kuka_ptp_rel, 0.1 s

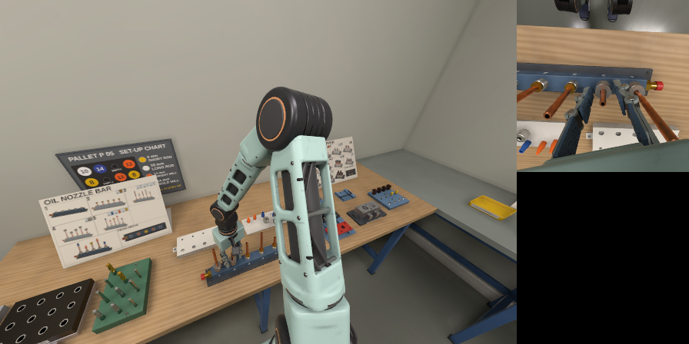R joints 18 31 31 129 -34 28 -158, 393 56 79, 0 0 -100, -31 95 0, 42. Torso joints 404. Base. Camera 2 102 740, 77 -31 -55, -37 -93 0

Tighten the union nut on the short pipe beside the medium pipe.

PTP_REL {A1 0.15, A2 -0.03, A3 0.04, A4 0.03, A5 0.03, A6 0.03, A7 -0.29}
